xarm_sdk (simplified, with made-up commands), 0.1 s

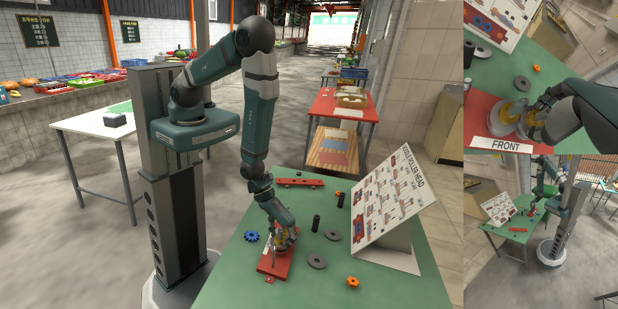R 478 18 74, 0 0 -100, 100 0 0, 32, tips 15 24 124, 24 70 125, 7 71 125. Base. Camera 795 -515 652, -64 64 -44, 70 71 1
arm.set_servo_cartesian([478.2, 18.0, 74.3, 180.0, -0.1, 90.2])
arm.set_gripper_position(282)
arm.move_thumb(14.7, 23.7, 124.0)
arm.move_index(24.2, 69.7, 125.0)
arm.move_middle(6.8, 71.5, 124.7)
base.move(0.0, 0.0, 0.0)

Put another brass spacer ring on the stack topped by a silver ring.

arm.set_servo_cartesian([478.1, 18.3, 73.3, 180.0, -0.2, 90.2])
arm.set_gripper_position(320)
arm.move_thumb(14.6, 21.1, 124.2)
arm.move_index(24.2, 72.7, 125.0)
arm.move_middle(6.8, 73.3, 124.7)
base.move(0.1, 0.0, 0.0)
